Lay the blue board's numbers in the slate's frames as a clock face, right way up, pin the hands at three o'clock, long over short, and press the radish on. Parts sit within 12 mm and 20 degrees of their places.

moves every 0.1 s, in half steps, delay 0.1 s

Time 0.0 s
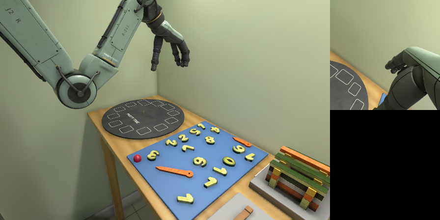C527 R501538427500600500579500562115t519487648i527625649m505626650r484626645e433543368

hold
Rm500498500
Ri497500500m500477498r500488501
Ri495500500m501448482r500451492
Ri493500499m502437455r502431465
Rm502456450r503443438
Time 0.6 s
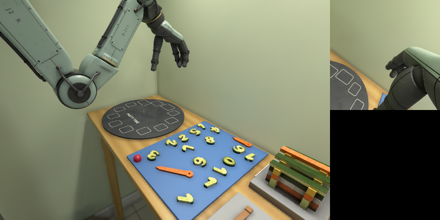C527 R501539427500600500579500562105t519487648i524625649m505597645r484605646e433543368

Rm502482466r504475446
Rr501495472
Rm500499492r500500492
hold
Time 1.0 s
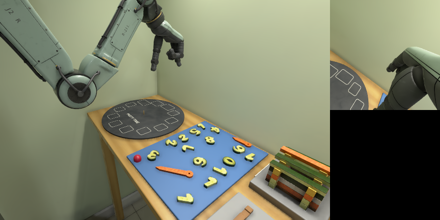C527 R501538427500600500579500562081t520487647i520621650m508553595r487549582e433543368

R500494500
R500480500e500482500
R500464500e500464500
R500454500e503456501
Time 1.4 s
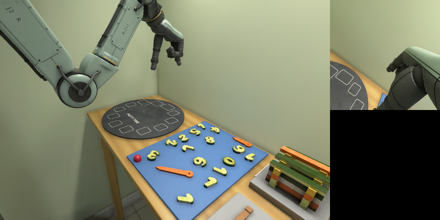C527 R501538427500600500579500562081t520487647i520621650m507553590r487549580e434541368

R500452500e505456502
R500454500e503458501
R500466500e497462497
R500482500e492472494
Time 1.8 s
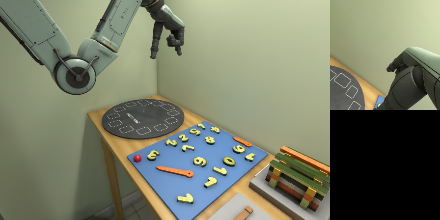C527 R501526427500600500579500562081t520487647i520621650m507553590r487549580e434531368

hold
hold
hold
hold
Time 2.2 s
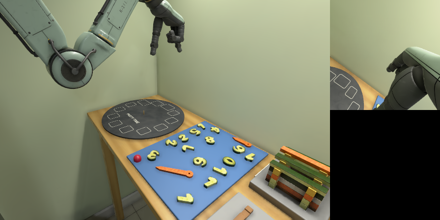C527 R501524427500600500579500562081t520487647i520621650m507553590r487549580e433528368

R499518479500502500500t500501500i499500500
R497538454500504500500t500504501i500497500
R494560428502508499500t500507501i500493500
R495576411501510497500t500509501i500491500
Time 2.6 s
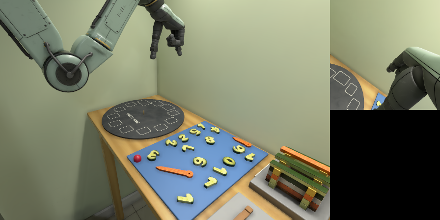C527 R501528422500600500579500561078t520489648i519619650m507553590r487549580e430530363

R494586403501510497500t500510500i500491500
R495584405501510497500t500510500i500491500
R495578413499508498500t500510500i500490497
R497570423499508498500t500510499i500489491
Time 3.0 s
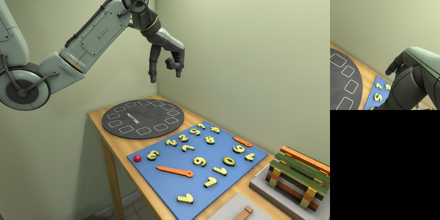C527 R500546402501600502584498555059t520501649i519607650m507553590r487549580e412535348

R498552444t500510495i501490487
R498532465498504501500t500511487i502491484
R499514484t502511482i502497492
Rt501505489i501497495
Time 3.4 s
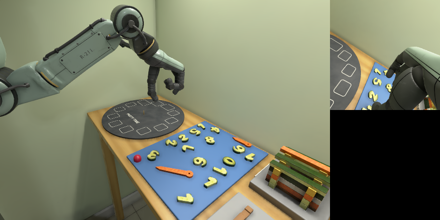C527 R499557389501600502586498551037t520516643i521591636m507553590r487549580e400536343

R501500502499500498500t501504492
Rt500502500i500498499
Rt500510499i501491498m500500497r500500497
Rt500501499i500499500m501500500r500499500
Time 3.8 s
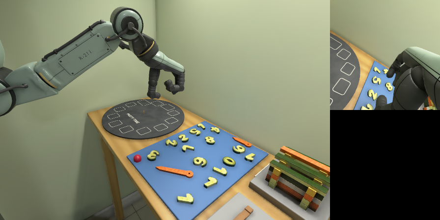C527 R499558388502600501586498551029t522523630i522589631m507553590r487549580e400536343

Rt501503498i501496499m501500500r500500499
R499500503t500497499i499504501m500500502r500500501 B500500498
Rt500498499 B500500497
R499500503i499503500r500500501 B500500495
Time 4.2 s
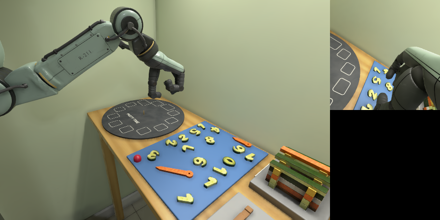C527 R499558388502600501586498551023t522527629i523585630m508553589r487548579e400536343

R498500505500498500500 B500500494
R496500506 B500500493
R496500508500498500500 B500500492
R495500510500498500500 B500500490
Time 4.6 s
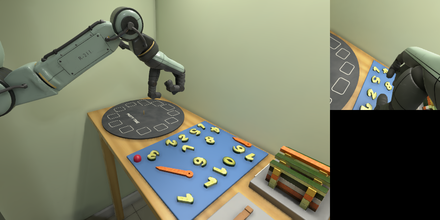C527 R500558387502600501587498550026t522525628i522588630m508553590r487548580e400536343

R494500513500496500500 B500500489
R493500515500496500500 B500500488
R491500518501496502500 B500500487
R489500518501496502500 B500500486
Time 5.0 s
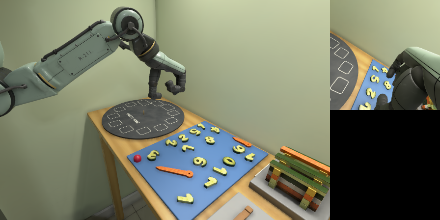C527 R500558386502600501587498549026t522525628i522588630m508553590r487548580e400536342

R490498520500494500500 B500500486
R491498522500494500500 B500500485
R489500523500494500500 B500500483
R487500524500494500500 B500500482
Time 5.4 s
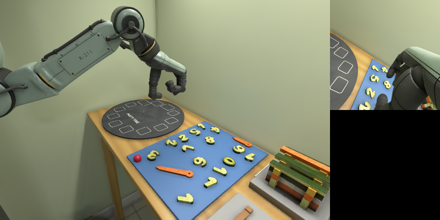C527 R500558386502600501587498549026t522525628i522588630m508553590r487548580e401536341

R488500525502494499500 B500500481
R486500528502492499500 B500500481
R486500528500492500500 B500500480
R485500530500492500500 B500500479
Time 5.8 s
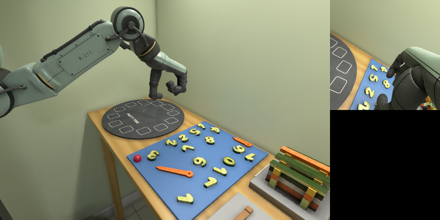C527 R501558385502600501588498548026t522525628i522588630m508553590r487548580e401536340

R485500530500492500500 B500500478
R483500531500492500500 B500500478
R482500534501492502500 B500500478
R483500536503492501500 B500500477
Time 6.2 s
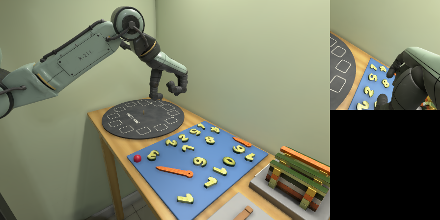C527 R501558384502600500588498548026t522525628i522588630m508553590r487548580e401536339

R483500536502490499500 B500500476
R483500536500490500500 B500500476
R483500536500490500500 B500500476
R483500537500490500500 B500500476
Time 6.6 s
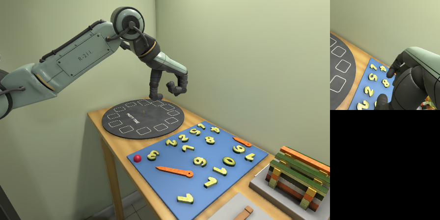C527 R501558384502600501588498547026t522525628i522588630m508553590r487548580e402536337

R481500538501490502500 B500500476
R481498538503490501500 B500500476
R481500538502490499500 B500500475
R481500538500490500500 B500500475
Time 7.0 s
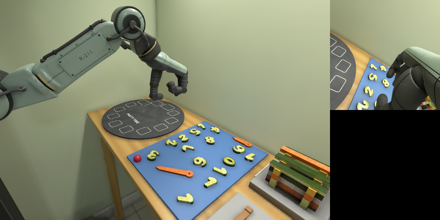C527 R501558384502600501588498548026t522525628i522588630m508553590r487548580e403536336

R481500538500490500500 B500500476
R481500538500490500500 B500500476
R481500538501490502500 B500500476
R481500538503492501500 B500500476
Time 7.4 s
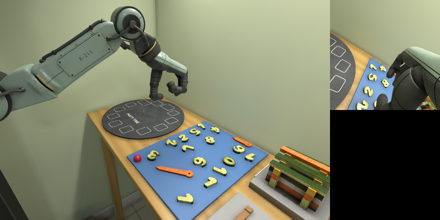C527 R501558384502600500588498548026t522525628i522588630m508553590r487548580e403536335

R481500538502492499500 B500500477
R481500538500490500500 B500500478
R483500536500490500500 B499500478
R483500536500490500500 B499500478
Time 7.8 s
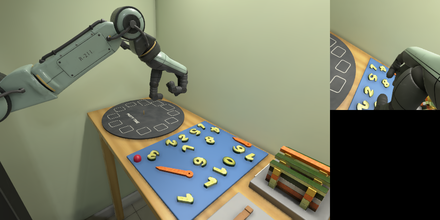C527 R501558385502600501588498548026t522525628i522588630m508553590r487548580e404536333

R482500534503490501500 B500500479
R484500533503492501500 B501500480
R486500532500492500500 B500500480
R486500532500492500500 B500500481
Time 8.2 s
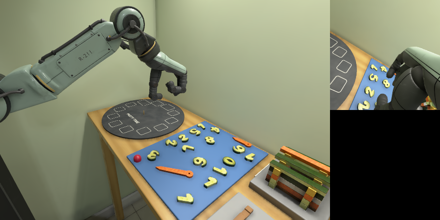C527 R501558385502600501588498548026t522525628i522588630m508553590r487548580e404536332

R484500533500492500500 B500500482
R485498530500492500500 B500500483
R486498528502492499500 B500500484
R488500525503494501500 B500500485
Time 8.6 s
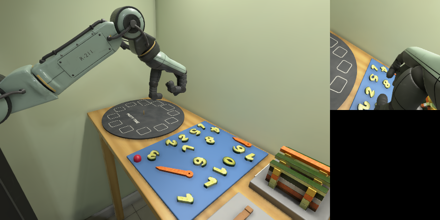C527 R501558385502600500588498548026t522525628i522588630m508553590r487548580e405536331

R488500525501494502500 B500500486
R488500525500494500500 B500500487
R489500523500494500500 B500500488
R489500518500494500500 B500500490
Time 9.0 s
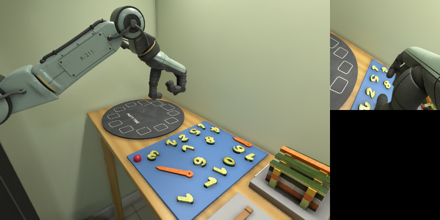C527 R500558386502600501587498549026t522525628i522588630m508553590r487548580e405536330

R491498518500494500500 B500500491
R491500518500496500500 B500500492
R493500515500496500500 B500500492
R494500513 B500500494
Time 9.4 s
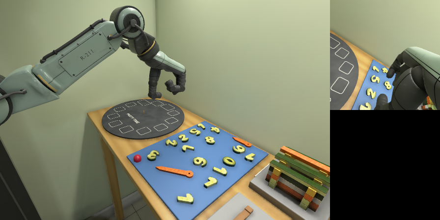C527 R500558387502600501587498550026t522525628i522588630m508553590r487548580e406536330

R495500510502498499500 B500500495
R495500510502498499500 B500500497
R496500508500498500500 B500500498
R498500505500498500500
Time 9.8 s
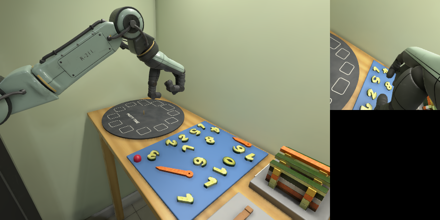C527 R500558388502600501587497550026t522525628i522588630m508553590r487548580e406536330

R497500503 B501500499
R492500503 B502500497
R487500506500498500500 B504500493
R484500508 B507500490
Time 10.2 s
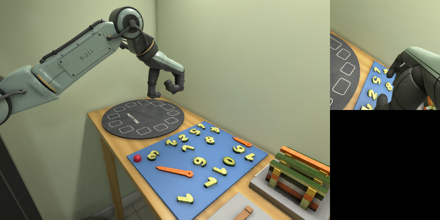C527 R499558388502600501586497550026t522525628i522588630m508553590r487548580e406536329

R480500511501498502500 B509500488
R474500515501496502500 B510500486
R469500519500494500500 B511500484
R464500523500494500500 B512500482
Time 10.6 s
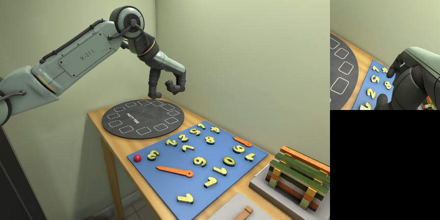C527 R500558387502600501587498549026t522525628i522588630m508553590r487548580e407536327

R460500526500494500500 B514500481
R457502529500494500500 B515500479
R458502531501492502500 B515500478
R456500532501492502500 B515499477
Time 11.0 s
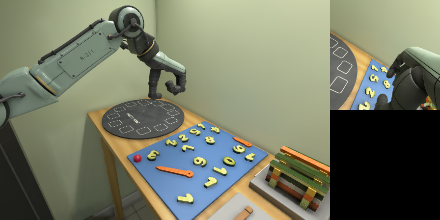C527 R500558386503600501588497548026t522525628i522588630m508553590r487548580e409535322

R453498535501492502500 B516499478
R451500536500490500500 B516500479
R452500538500490500500 B515500480
R455500536503492501500 B515500479
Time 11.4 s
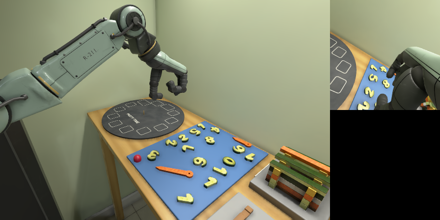C527 R501558385502600501588498547026t522525628i522588630m508553590r487548580e414535317

R459500533503492501500 B514500480
R460500531500492500500 B513500482
R462500530500492500500 B511500484
R467500528501492502500 B510500486
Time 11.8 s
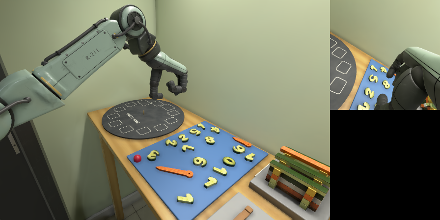C527 R501558386503600501588497548026t522525628i522588630m508553590r487548580e418535312

R472500524501494502500 B508500488
R476500521501494502500 B506500490
R481500517500494500500 B505500493
R486498513 B503500496
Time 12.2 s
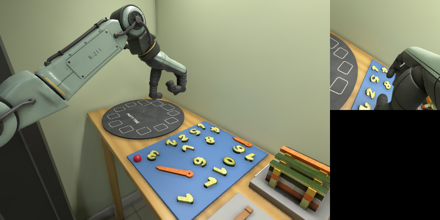C527 R501558387502600501587498549026t522525628i522588630m508553590r487548580e422535309

R491498510500498500500
R494500508
R496500508501498502500
hold
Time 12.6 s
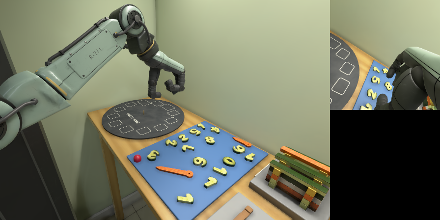C527 R500558388502600501587498550026t522525628i522588630m508553590r487548580e423535308

R500500500500498500500
hold
hold
R515520506500516500500t500499500i500501500
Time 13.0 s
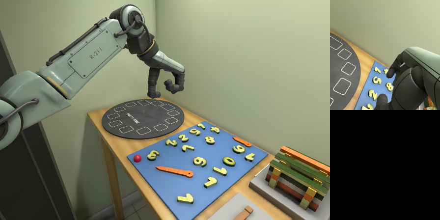C527 R499558389502600501586498551026t522525628i522588630m508553590r487548580e423535309

R533544510500532500500t499496503i499504503
R552566516500548500500
R566582520500560500500
R569584521499562498500
